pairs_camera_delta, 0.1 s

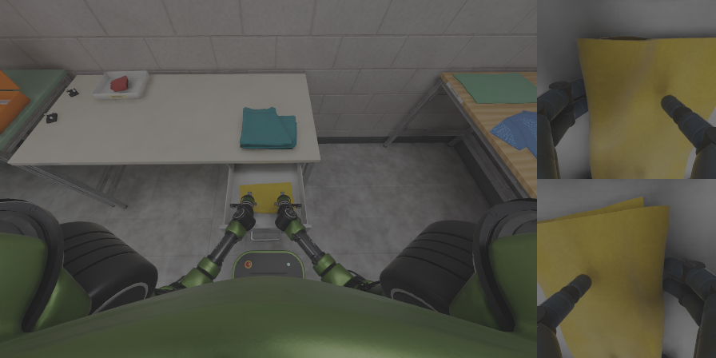R 73 143 967, 0 21 98, -1 98 -21, 73, tips 0 -45 145, 12 45 146, -12 45 146. L -98 143 968, 1 20 98, 0 -98 20, 72, tips 0 45 146, 12 -44 147, -12 -45 147. Base. Head 0 62. Camera 1575, 0 -47 -88

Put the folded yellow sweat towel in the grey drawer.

R: position x=+0 y=+2 z=-2 rotation rx=-0.1 ry=+0.0 rz=+0.1 grip=-1 thumb thumb_x=+0 thumb_y=+0 thumb_z=+0 index index_x=+0 index_y=+0 index_z=+0 middle middle_x=+0 middle_y=+0 middle_z=+0 | L: position x=+0 y=+2 z=-1 thumb thumb_x=+0 thumb_y=+0 thumb_z=+0 index index_x=+0 index_y=+0 index_z=+0 middle middle_x=+0 middle_y=+0 middle_z=+0 | base forward=+0 left=+0 turn_left=+0.0 | head pan=-0.1 tilt=+0.0
